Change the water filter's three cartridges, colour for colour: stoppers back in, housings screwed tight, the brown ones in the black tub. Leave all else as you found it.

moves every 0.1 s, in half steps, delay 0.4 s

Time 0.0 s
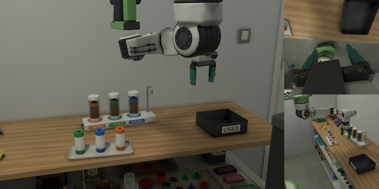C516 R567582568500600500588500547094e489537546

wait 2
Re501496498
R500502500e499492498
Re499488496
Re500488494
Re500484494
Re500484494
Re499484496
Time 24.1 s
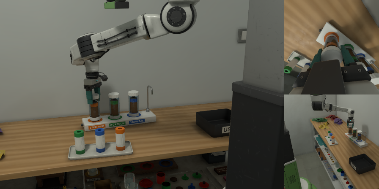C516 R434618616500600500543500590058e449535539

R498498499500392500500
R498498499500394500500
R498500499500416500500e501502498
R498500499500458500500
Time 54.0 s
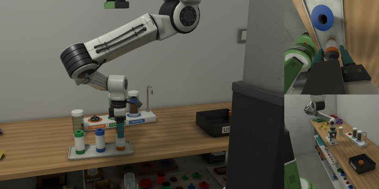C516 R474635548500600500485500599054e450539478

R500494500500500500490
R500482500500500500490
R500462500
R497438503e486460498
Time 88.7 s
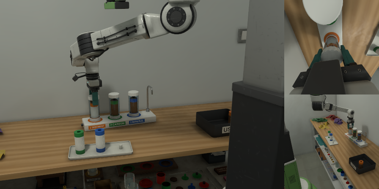C516 R434620616500600500528501404058e449533540

R498504499500574500500
R500504500499558502500
R500506500499546502500
R500506500499534502500
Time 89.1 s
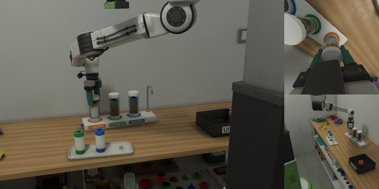C516 R434620616500600500462501408058e449533540

R498506499499526502500e501496504
R498504499500518500500
hold
hold
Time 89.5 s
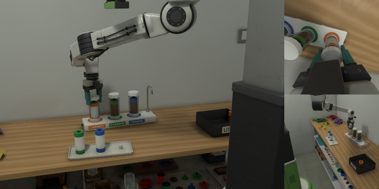C516 R434620616500600500424500435059e449533540

R501504498500506500514
hold
hold
hold
hold
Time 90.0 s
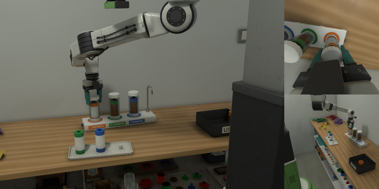C516 R434620617500600500420500440058e449532540

hold
R500496500
R500486500500502500500
R500472500500504500500
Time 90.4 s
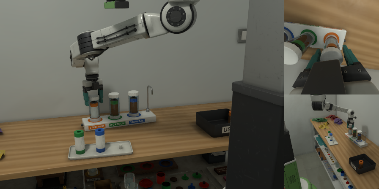C516 R434621616500600500419500442072e449533540

R500448500500508500500
R504432501500512500500
R513438504500514500500
R533458510498514499500e495470503
R559476519498512499500e501478517
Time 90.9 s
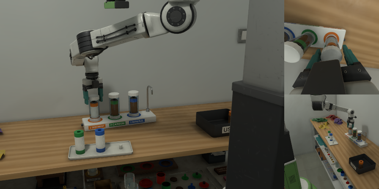C516 R434619616500600500418500443072e448531540

R581490528500512500500e507490525
R591498531500514500500e512498531
R586498527500512500500e513498533
R565498519500508500500
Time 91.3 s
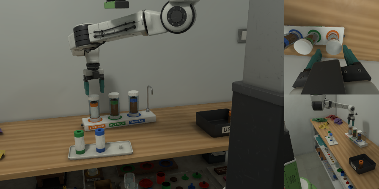C516 R437606617500600500413500451072e446524538

R538498511500506500500
R517500505
hold
hold
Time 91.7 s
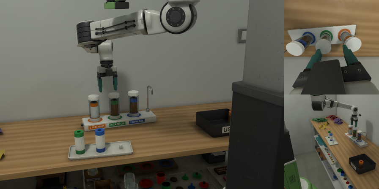C516 R455605623500600500409500460072e448523544

hold
hold
R500512500500506500500
R500530500500512500500
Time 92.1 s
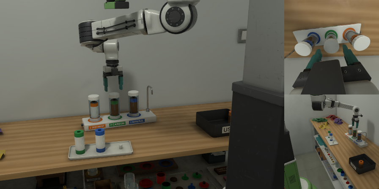C516 R460605625500600500407500462072e449523546

R502552501500510500500
R500566500
R501558498
R500540500
R498518499e504504507
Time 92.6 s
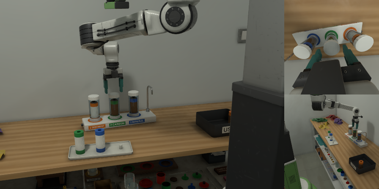C516 R460609625500600500406500467072e449525547

R500506500
R500498500
hold
R500498500500500500460
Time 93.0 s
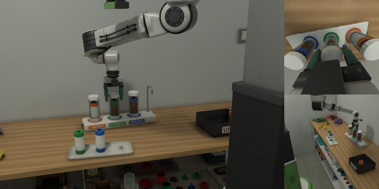C516 R460620625500600500405500468072e452532548

R500498500500500500460
R500500500500500500460
hold
R500500500500500500460
R500498500500500500460
R500498500500500500490
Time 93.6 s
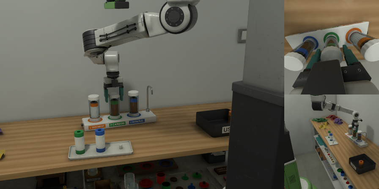C516 R460620625500600500405500468072e452532548

R500498500500500500490
R500498500500496500490
R500498500500478500500
R500498500500452500500
R500498500500422500500
R500498500500398500500e501502498
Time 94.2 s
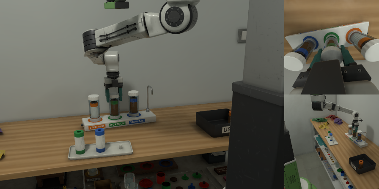C516 R460620625500600500405500468058e452532548

R500498500500388500500
R500498500500386500500
R500498500500386500500e499504496
R500498500500388500500
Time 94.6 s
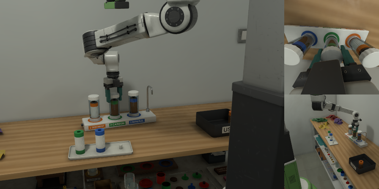C516 R460620625500600500420500440058e452533548

R500498500500388500500
R500498500500386500500e501504498
R500498500500386500500
R500498500500388500500
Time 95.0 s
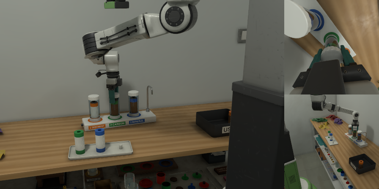C516 R460620625500600500491500400058e452534547

R500498500500388500500e501506498
R500498500500388500500
R500498500500388500500
R500498500500386500500e502508499
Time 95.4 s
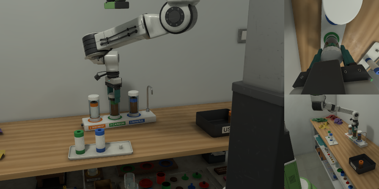C516 R460620625500600500567500426058e452535547

R500498500500386500500
R500498500500388500500
R499498502500388500500e502508499
R499498502500388500500
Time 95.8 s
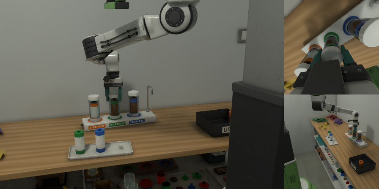C516 R460620625500600500599500489058e453537546

R500498500500388500500
R500498500500386500500e503510497
R498498499500386500500
R498498499500396500500
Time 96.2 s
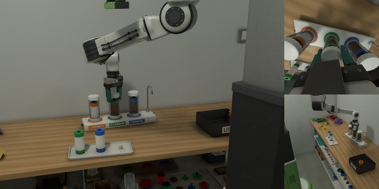C516 R460620625500600500568500573058e453539545

R498498499500434500500e502506501
R498498499500474500500
hold
hold
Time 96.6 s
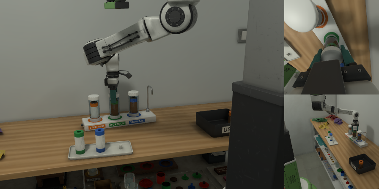C516 R460620625500600500492500600058e454542545

R498498499500500500510
R498498499500500500509
hold
hold
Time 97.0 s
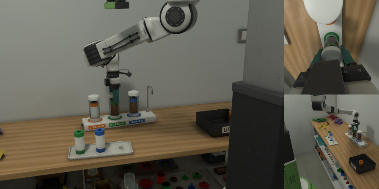C516 R460620625500600500462500593058e454543544

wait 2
R502500501500508500500
R502500501500546500500
R502500501500588500500e497488503
R500500500500608500500
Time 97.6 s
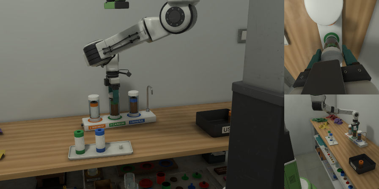C516 R460619625500600500462500593068e454543544

R501498498500612500500
R502500499500612500500e495486503
R500500500500612500500
R500498500500612500500
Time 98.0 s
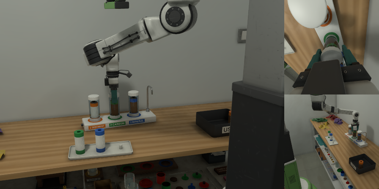C516 R460620625500600500494500600067e454542545

R500498500500612500500e497488503
R500498500500612500500
R500500500500612500500e497486503
R501500498500612500500
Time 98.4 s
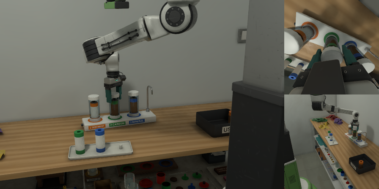C516 R460619625500600500569500572067e453539545

R500498500500612500500
R500500500500612500500e498490506
R500500500500612500500
R500498500500610500500
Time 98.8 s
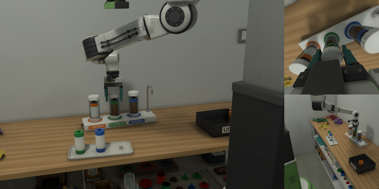C516 R460620625500600500600500498067e453537546

R500498500500610500500e499490504
R500500500500612500500
R500500500500612500500
R501500498500612500500e498492499
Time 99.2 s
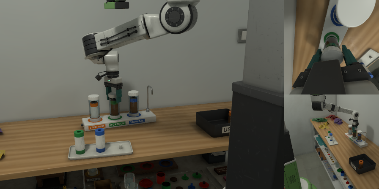C516 R460620625500600500566500425067e452535547

R500498500500612500500
R500498500500612500500
R502500501500604500500e499494502
R500500500500566500500
